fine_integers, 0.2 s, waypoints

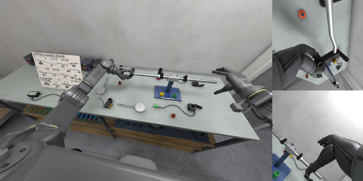R 491 -290 334, 62 16 -77, 74 19 64, 81, tips 13 -10 103, 18 89 104, 3 90 105, -11 90 102, -24 88 86. L 675 158 168, 32 -95 -1, -2 -2 100, 28, tips 14 -18 104, 19 -58 105, 5 -59 105, -9 -36 47, -18 -35 43. Base. Head 11 50. Camera 130 14 629, 63 12 -76, 19 -98 0
49076,-29044,33439,15974,20720,7540,8060,1254,-1038,10328,1775,8903,10426,332,8966,10527,-1054,8996,10216,-2367,8787,8574,67492,15842,16777,15745,2338,2720,2785,1392,-1782,10439,1894,-5797,10530,507,-5858,10534,-851,-3572,4719,-1820,-3477,4256,0,0,0,1861,8679

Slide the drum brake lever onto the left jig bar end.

49116,-29021,33429,16047,20763,7472,8060,1252,-1034,10329,1776,8898,10428,330,8961,10528,-1056,8989,10218,-2367,8783,8577,67518,14626,16777,15734,2469,2817,1361,1518,-5307,9026,1787,-3793,9816,470,-4049,9786,-898,-3522,4680,-1786,-3478,4246,7,-8,3,1861,8679
